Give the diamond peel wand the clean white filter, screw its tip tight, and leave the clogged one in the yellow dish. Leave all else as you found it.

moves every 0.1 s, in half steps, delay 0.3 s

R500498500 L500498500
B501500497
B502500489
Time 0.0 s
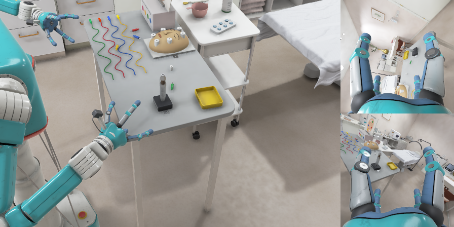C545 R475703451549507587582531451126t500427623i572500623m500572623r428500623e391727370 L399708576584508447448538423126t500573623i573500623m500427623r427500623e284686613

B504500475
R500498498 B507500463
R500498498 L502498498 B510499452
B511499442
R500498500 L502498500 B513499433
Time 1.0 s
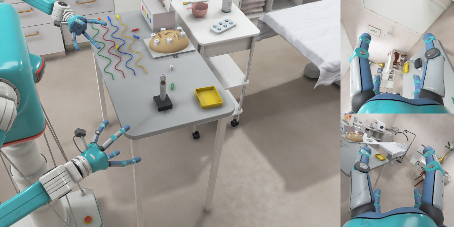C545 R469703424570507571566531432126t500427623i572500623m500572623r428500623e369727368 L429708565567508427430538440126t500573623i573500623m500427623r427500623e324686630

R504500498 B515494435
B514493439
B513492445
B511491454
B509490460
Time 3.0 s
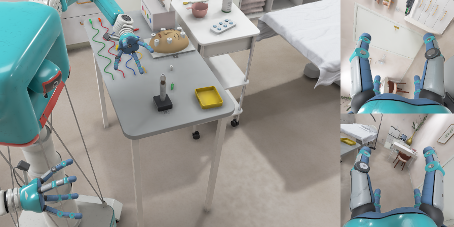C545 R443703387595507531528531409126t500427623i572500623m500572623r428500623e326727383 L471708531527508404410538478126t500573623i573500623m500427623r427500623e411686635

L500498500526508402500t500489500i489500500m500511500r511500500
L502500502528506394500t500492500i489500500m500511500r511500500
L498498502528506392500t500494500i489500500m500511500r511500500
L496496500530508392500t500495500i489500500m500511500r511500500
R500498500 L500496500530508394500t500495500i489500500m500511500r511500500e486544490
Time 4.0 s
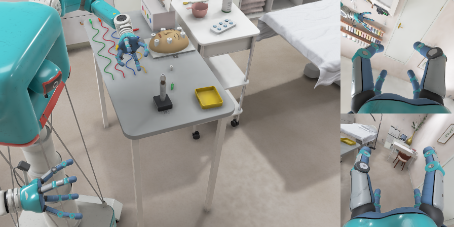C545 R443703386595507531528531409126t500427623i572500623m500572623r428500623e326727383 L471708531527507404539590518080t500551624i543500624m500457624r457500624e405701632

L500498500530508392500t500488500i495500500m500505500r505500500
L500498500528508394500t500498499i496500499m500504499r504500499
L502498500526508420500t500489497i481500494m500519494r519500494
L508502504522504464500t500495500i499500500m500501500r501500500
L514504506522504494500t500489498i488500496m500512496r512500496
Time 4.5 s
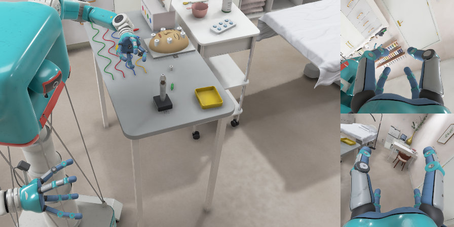C545 R443703386595507531528531409126t500427623i572500623m500572623r428500623e326727383 L471708531527508404596510528053t500535624i531500624m500469624r469500624e401714627

L518508508528506504500t500500501i508500502m500492502r492500502
L522510510534506506500e548438520
L524510512536504506500
L524510512538504504500
L524510512538506504500
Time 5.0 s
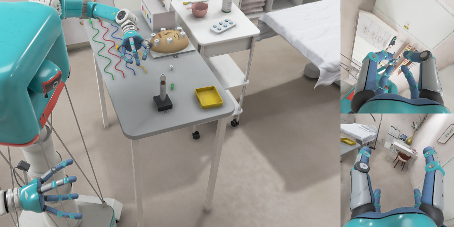C545 R443703386595507531528531409126t500427623i572500623m500572623r428500623e326727383 L474710532523525406596481519037t500528622i523500622m500477622r477500622e406710628

L524510510538506504500
L524510510538506504500
L524510510538506504500
R498496500 L524510510536506504500
L524510510536506504500
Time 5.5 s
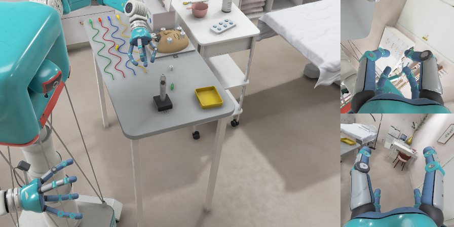C545 R443703387595507531528531409126t500427623i572500623m500572623r428500623e326727383 L481714536517557419598480507046t500530623i529500623m500471623r471500623e420694630

L524510508538506504500
L524510508538506504500
L524512508538506504500
L522512510538506504500
L522512510536506504500
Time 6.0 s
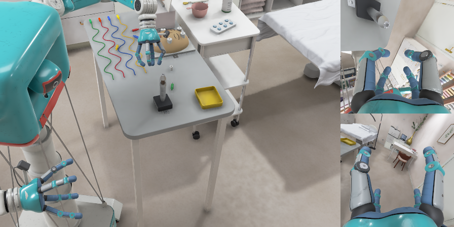C545 R443703387595507531528531409126t500427623i572500623m500572623r428500623e326727383 L487718539510581443599484495046t500530623i529500623m500471623r471500623e434687624

L522512508536506504500
L522512508538506502500
L522512508536506502500
L522512508534504504500
L518508506528504504500
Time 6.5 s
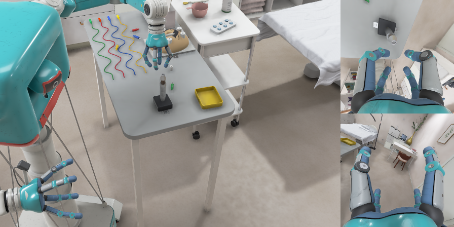C545 R443703387595507531528531409126t500427623i572500623m500572623r428500623e326727383 L493723542503596473599492485046t500530623i529500623m500471623r471500623e447683614

L512504504520504502500
L506502504512502500500
hold
L498498500502500500500
hold
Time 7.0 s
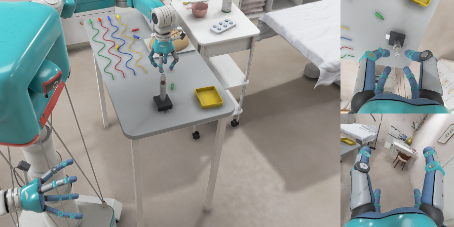C545 R443703386595507531528531409126t500427623i572500623m500572623r428500623e326727383 L498725545500600499598500480046t500530623i529500623m500471623r471500623e456681604

hold
L500500500500530500500
L500500500500574500500
L500500500500602500500
L498500500500612500500
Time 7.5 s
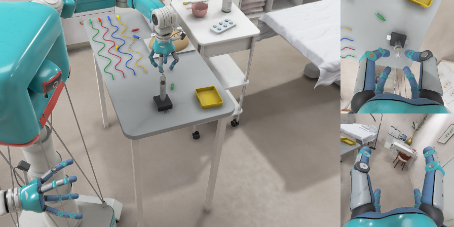C545 R443703387595507531528531409126t500427623i572500623m500572623r428500623e326727383 L498726545500600500597500477046t500530623i529500623m500471623r471500623e457681603

L498502500500612500500
L498502498500612500500
L500500498500614500500
L500500500500614500500
L498502500502612500500
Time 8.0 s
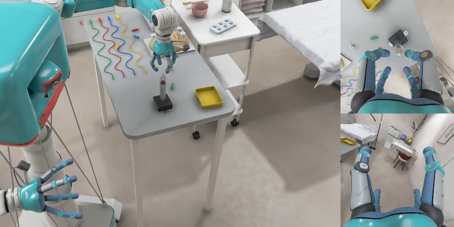C545 R443703387595507531528531409126t500427623i572500623m500572623r428500623e326727383 L498727545500600500539500408046t500530623i529500623m500471623r471500623e457680603

L498502500502612500500
L500500498500612500500
L500500500500614500500
L498500500500614500500
L498500498500612500500
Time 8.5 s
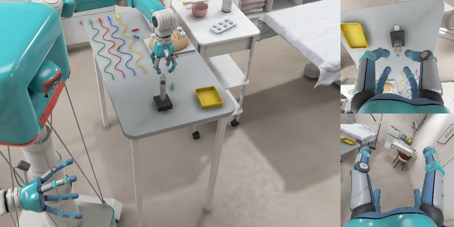C545 R443703387595507531528531409126t500427623i572500623m500572623r428500623e326727383 L498728544500600500440500420046t500530623i529500623m500471623r471500623e457679603

L498500498500612500500
L500500500500612500500
L500502500502612500500
L500502500502612498500
L498500498500582500500
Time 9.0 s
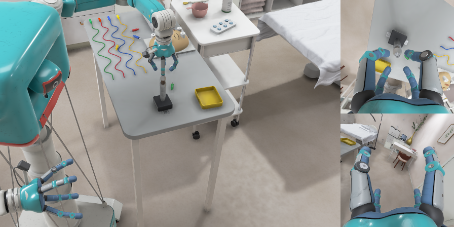C545 R443703387595507531528531409126t500427623i572500623m500572623r428500623e326727383 L498728544500600500401500512046t500530623i529500623m500471623r471500623e457678603

L498498500500538500500
L500498500500510500500
L500498500
Lt500499500
L498508500t500497499i496500499m500504499r504500499
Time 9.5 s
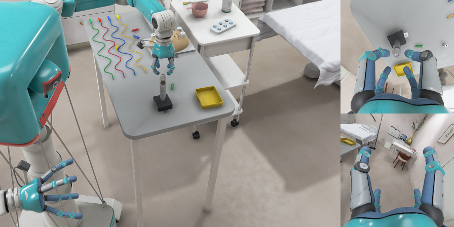C545 R443703387595507531528531409126t500427623i572500623m500572623r428500623e326727383 L498729544500600500432500573046t500530623i529500623m500471623r471500623e457677603

L498526500500502500500t500490497i485500495m500515495r515500495
L496538498t500496499i494500499m500506499r506500499
L498542498500502500500t500490497i487500495m500513495r513500495
L498540498500502500500t500505502i507500503m500493503r493500503
L498538500500502500500
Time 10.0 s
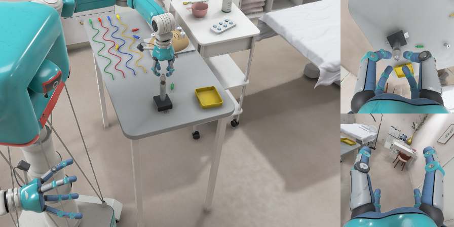C545 R443703387595507531528531409126t500427623i572500623m500572623r428500623e326727383 L498733544500600500432500574032t500524621i522500621m500478621r478500621e457679603

L498526500
L498510500500502500500
hold
Lt500499500i499500500m500501500r501500500
Lt500495500i495500500m500505500r505500500
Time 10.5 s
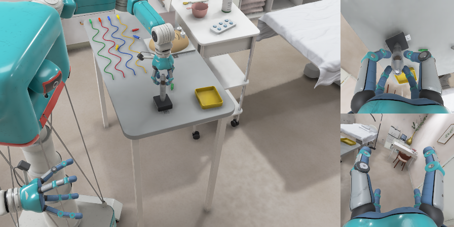C545 R443703387595507531528531409126t500427623i572500623m500572623r428500623e326727383 L498743544500600500433500575040t500527623i526500623m500474623r474500623e457684603

hold
Lt500495500i495500500m500505500r505500500
Lt500495500i494500500m500506500r506500500
Lt500495500i494500500m500506500r506500500
Lt500495500i494500500m500506500r506500500
Lt500495500i494500500m500506500r506500500
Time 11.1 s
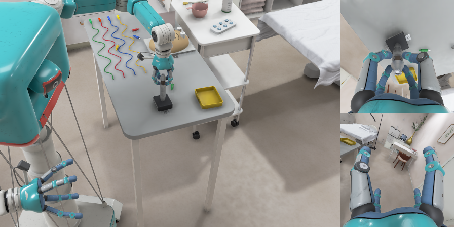C545 R443703387595507531528531409126t500427623i572500623m500572623r428500623e326727383 L498742544500600500434500575032t500523623i523500623m500477623r477500623e457684602

Lt500498499i497500499m500503499r503500499
Lt500488494i482500490m500518490r518500490
Lt500478486i470500478m500530478r531500478
Lt500473482i464500471m500536471r537500470
R498498500 Lt500474482m500535472r536500471
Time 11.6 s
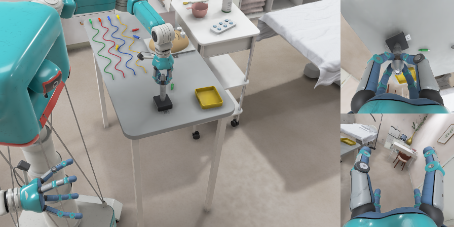C545 R443703387595507531528531409126t500427623i572500623m500572623r428500623e326727383 L498742544500600500434500575022t500518624i517500624m500483624r482500624e457684603

Lt500475483
Lr535500472
hold
hold
hold
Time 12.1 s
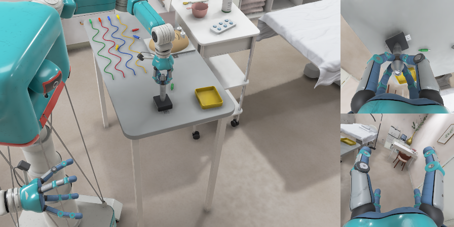C545 R443703387595507531528531409126t500427623i572500623m500572623r428500623e326727383 L498743544500600500434500575018t500516622i516500623m500484623r484500623e457684603

hold
L498494500
L498492500
hold
hold
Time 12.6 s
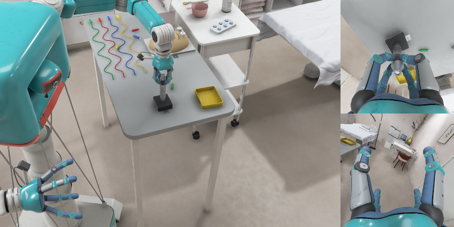C545 R443703387595507531528531409126t500427623i572500623m500572623r428500623e326727383 L498743544500600500434500575018t500516622i516500623m500484623r484500623e457684603

L498492500500452500500
L498492498500406500500
L498492498498390500500
L498492498498388498500
L498492498500386500500
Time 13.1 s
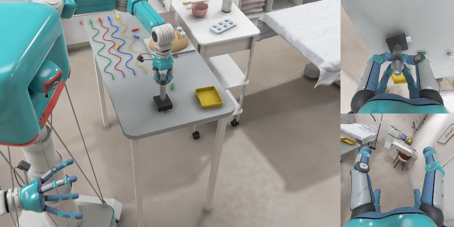C545 R443703387595507531528531409126t500427623i572500623m500572623r428500623e326727383 L498743544500600500418500558018t500516622i516500623m500484623r484500623e457684603

L498492498500386500500
L498492498498386500500
L498492498498388500500
L498492498498388500500
L498492498500386500500
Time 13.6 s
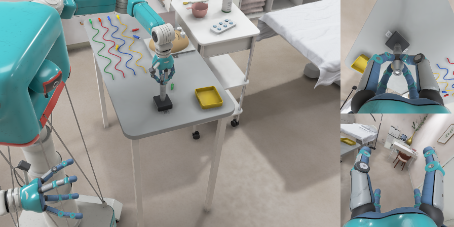C545 R443703387595507531528531409126t500427623i572500623m500572623r428500623e326727383 L498742544500600500409500459018t500516622i516500623m500484623r484500623e456686602

L498492498500388500500e498518496
L498492498498388500500
L498492498498386498500
L498492498500386498500
L498492498500388500500
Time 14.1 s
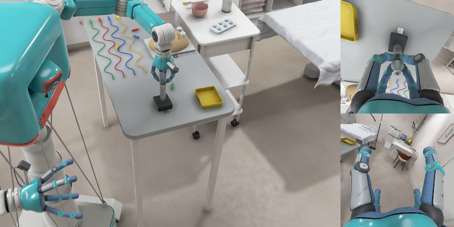C545 R443703387595507531528531409126t500427623i572500623m500572623r428500623e326727383 L498742544499600500489500401018t500516622i516500623m500484623r484500623e456690602

L500492498498388500500
L500492498498388500500
L498492498500388500500
L500492498500386500500
L500492498498386498500
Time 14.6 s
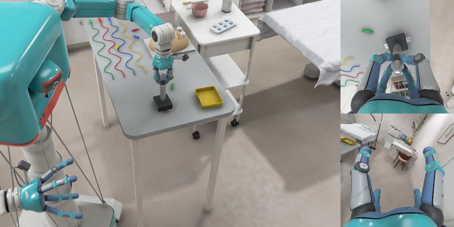C545 R443703387595507531528531409126t500427623i572500623m500572623r428500623e326727383 L498742544500600500581500441018t500516622i516500623m500484623r484500623e455693601

L500492498498388498500
L500492498500386500500
L500492498500386500500e502498498
L500492498500388500500
L500492498498388500500e500498500
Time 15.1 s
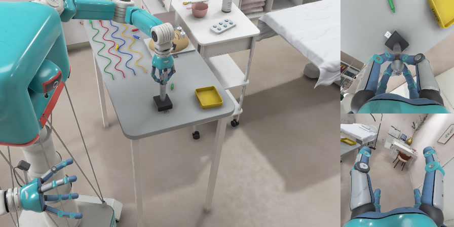C545 R443703387595507531528531409126t500427623i572500623m500572623r428500623e326727383 L497742544500600500592500540018t500516622i516500623m500484623r484500623e454698600

L500492498498388500500e500496502
L500492498500386498500
L500492498500396500500t500481488i472500481m500528481r528500481
L500492498498434500500t500493497i489500495m500511495r511500495
Lt500501500i501500500m500499500r499500500
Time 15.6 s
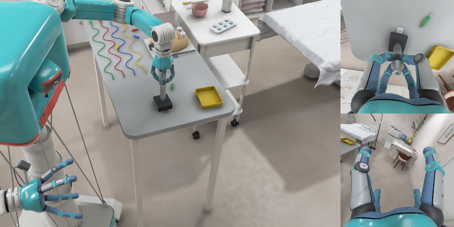C545 R443703387595507531528531409126t500427623i572500623m500572623r428500623e326727383 L498742544500600500511500599018t500516622i516500623m500484623r484500623e454698600

Lt500502500i502500500m500498500r498500500
L498494500t500502499i502500499m500497499r497500499
L498496500502500500500t500503499i503500499m500496499r497500499
Lt500508500i509500500m500491500r492500500
Lt500507500i508500500
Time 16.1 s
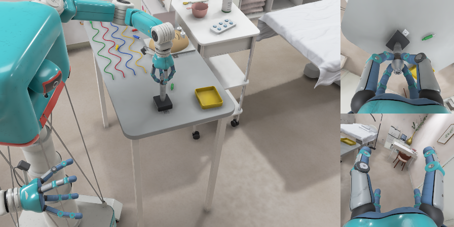C545 R443703387595507531528531409126t500427623i572500623m500572623r428500623e326727383 L498742543500600499472501596024t500520623i519500624m500482623r481500623e454700599

Lt500504500
Lt500501500
hold
Lm500499500
L500498500500508500500
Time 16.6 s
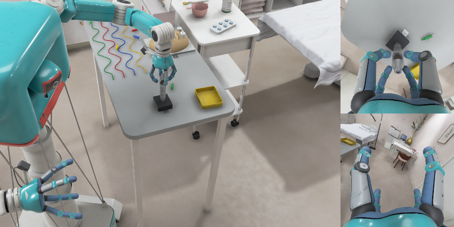C545 R443703387595507531528531409126t500427623i572500623m500572623r428500623e326727383 L498741543500600500471500596040t500527623i527500623m500474623r474500623e454699599

L500498500500546500500
L498498500500588500500
L498496502500608500500
L500496502500612500500
L500498500500614500500
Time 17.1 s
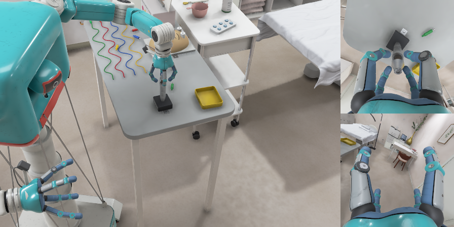C545 R443703387595507531528531409126t500427623i572500623m500572623r428500623e326727383 L498742543500600500494500600041t500528623i527500623m500473623r473500623e454699599

L500498500502614498500
L498496500502612498500
L498496500500612500500
L500498500500612500500
L500498500502612500500
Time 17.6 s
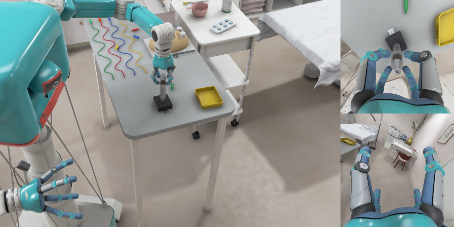C545 R443703387595507531528531409126t500427623i572500623m500572623r428500623e326727383 L498742544500600500583500555041t500528623i527500623m500473623r473500623e455694601

L498498500502614500500
L498496500500612500500
L498498500500612500500
L500498500500612500500
L500498500500614500500
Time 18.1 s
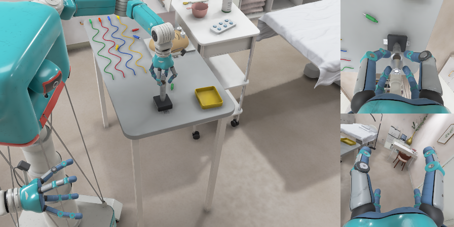C545 R443703386595507531528531409126t500427623i572500623m500572623r428500623e326727383 L498741543500600500590500456041t500528623i527500623m500473623r473500623e456690602

L500498500502614498500
L498498500502612498500
L498496500500612500500
L498496502500614502500
L500498502500612500500
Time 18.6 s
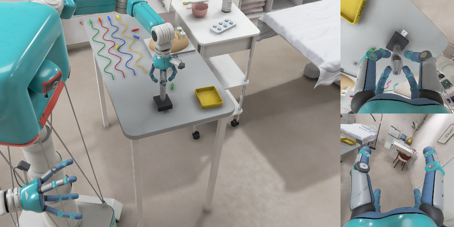C545 R443703387595507531528531409126t500427623i572500623m500572623r428500623e326727383 L498742543500600500507500400041t500528623i527500623m500473623r473500623e456686602

L500498500502612500500
L498498500502614500500
L500496500500614500500
L500498500500612500500
L498498500500612500500
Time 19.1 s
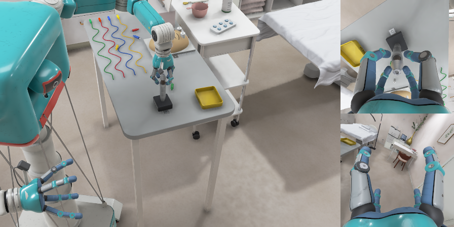C545 R443703387595507531528531409126t500427623i572500623m500572623r428500623e326727383 L498742544500600500418500443041t500528623i527500623m500473623r473500623e457684603

L498498500500614500500t500497500i497500500m500504500r504500500
L500498500502614500500t500496500i496500500r505500500
L500498500502604498500t500496500i496500500m500504500r505500500
L500496500500566500500t500496500i496500500m500504500r505500500
Lt500496500i496500500m500504500r505500500
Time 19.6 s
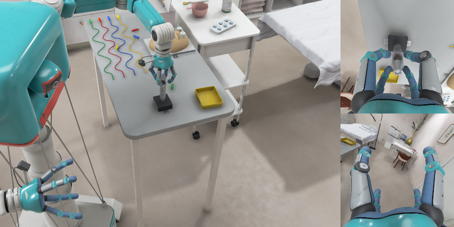C545 R443703387595507531528531409126t500427623i572500623m500572623r428500623e326727383 L498742544500600500410500544038t500526623i526500623m500474623r475500623e457682603

L498498500t500496500i496500500m500504500r505500500
Lt500496500i496500500m500504500r505500500
Lt500496500i496500500m500505500r503500500
Lt500498500i496500500m500505500r500500499
Lt500501500i496500500m500502500r500500499
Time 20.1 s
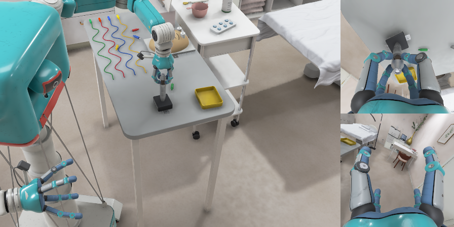C545 R443703387595507531528531409126t500427623i572500623m500572623r428500623e326727383 L498741544500600500434500575026t500520623i520500623m500480623r481500624e457681603

Lt500499499i499500499m500502499r504500498
Lt500488494i485500492m500516491r519500491
Lt500480489i475500484m500527483r529500483
L498498500t500480489i474500483m500527482r529500482
L498498500i474500483m500527482r529500482
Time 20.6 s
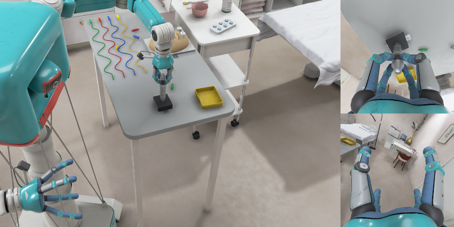C545 R443703387595507531528531409126t500427623i572500623m500572623r428500623e326727383 L498741544500600500434500575022t500519623i517500623m500483623r482500623e457681603

Li474500483m500528482r529500481
hold
L498498500
hold
L498498500500476500500
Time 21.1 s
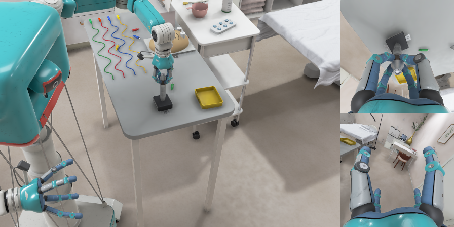C545 R443703387595507531528531409126t500427623i572500623m500572623r428500623e326727383 L498742544500600500434500575019t500517622i516500622m500484622r483500623e457681603

L498498500500432500500
L498498500498400500500
L500498500498390500500t500478487i471500480m500530479r532500478
L500498500500386500500t500476484i468500476m500533475r535500474
L498498500500386500500t500475483i467500474m500534473r536500472
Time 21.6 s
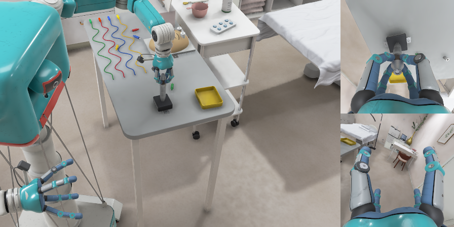C545 R443703387595507531528531409126t500427623i572500623m500572623r428500623e326727383 L498742544500600500413500550019t500516622i516500622m500484622r483500623e457681603

L498498500498388500500r536500473
L500498500498388500500
L498498500500388500500
L498498500500386500500
L498498500498388500500
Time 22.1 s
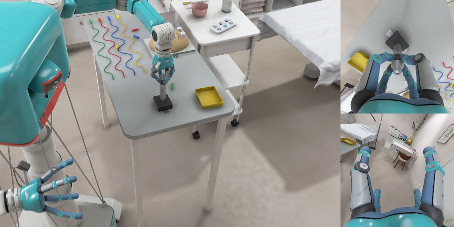C545 R443703387595507531528531409126t500427623i572500623m500572623r428500623e326727383 L498742544500600500413500450018t500516622i516500622m500484622r484500622e457683603

L498498500498388500500
L498498500500388500500
L498498500500388500500
L498498500500388500500
L498498500500388500500
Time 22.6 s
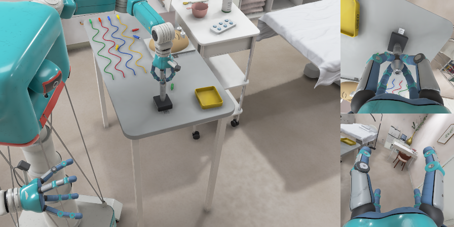C545 R443703387595507531528531409126t500427623i572500623m500572623r428500623e326727383 L498742544500600500500500400018t500516622i516500622m500484622r484500622e456686603

L498498500500388500500
L498498500500386498500
L498498500500386498500e496520498
L498498500498388500500
L498498500498388500500
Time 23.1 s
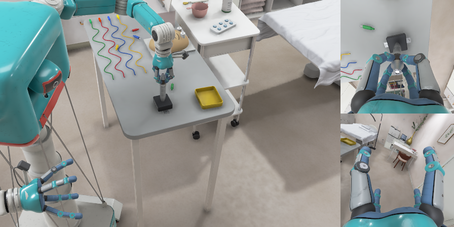C545 R443703387595507531528531409126t500427623i572500623m500572623r428500623e326727383 L498742544500600500586500449018t500516622i516500622m500484622r484500622e456688602

L498498498500386500500
L498498498500386500500
L498498498498388500500
L498498498498388500500
L498498498500388500500
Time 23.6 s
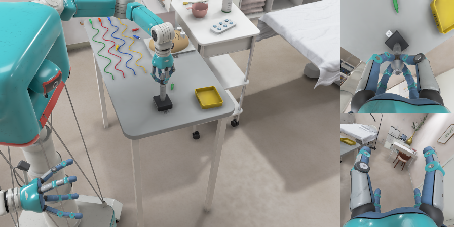C545 R443703387595507531528531409126t500427623i572500623m500572623r428500623e326727383 L498742544500600500587500549018t500516622i516500622m500484622r484500623e455693602

L498498498500388500500
L498498498498386500500
L500498498498412500500t500487493i481500490m500520489r520500489
L500498498500456502500t500501500i499500500m500501500r501500500
Lt500501500i501500500m500499500r499500500
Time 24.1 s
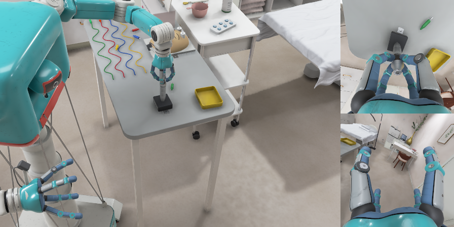C545 R443703387595507531528531409126t500427623i572500623m500572623r428500623e326727383 L497741544500600500502500600018t500516622i516500622m500484622r484500623e454697600

L498498500500500500500t500502500i502500500m500498500r498500500
Lt500503499i503500499m500497499r497500499
Lt500507500i508500500m500491500r492500500
L500498500t500507501i508500501r491500500
Lm500493501r494500500
